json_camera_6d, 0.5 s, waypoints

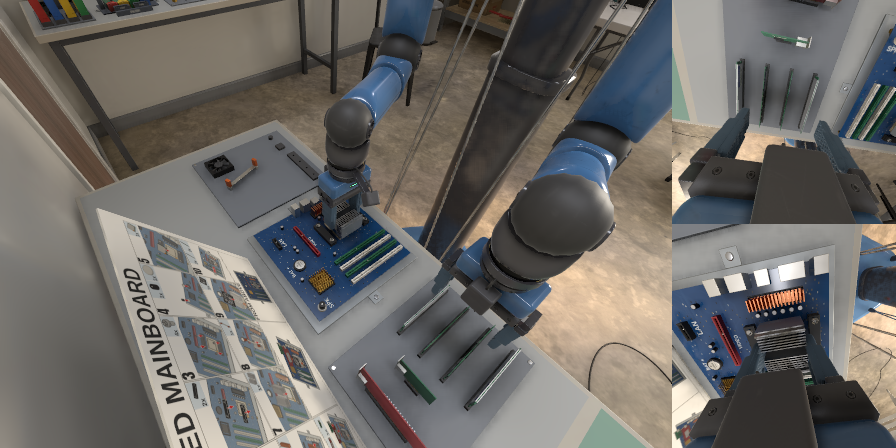R 13 -21 656, -3 62 78, 78 -47 41, 58. L 199 130 452, -3 62 78, -62 -63 47, 94. Base. Camera 556, 3 -62 -78
{"right": {"position": [0.013, -0.021, 0.656], "rotation": [-0.623, -0.625, 0.471, 0.782, -0.472, 0.408], "gripper": 0.058}, "left": {"position": [0.199, 0.130, 0.452], "rotation": [-0.783, 0.474, -0.402, -0.621, -0.625, 0.472], "gripper": 0.094}, "base": [0.000, 0.000, 0.000]}

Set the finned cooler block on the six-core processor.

{"right": {"position": [0.013, -0.021, 0.656], "rotation": [-0.623, -0.625, 0.471, 0.782, -0.472, 0.408], "gripper": 0.073}, "left": {"position": [0.199, 0.130, 0.452], "rotation": [-0.783, 0.474, -0.403, -0.621, -0.625, 0.472], "gripper": 0.094}, "base": [0.000, 0.000, 0.000]}
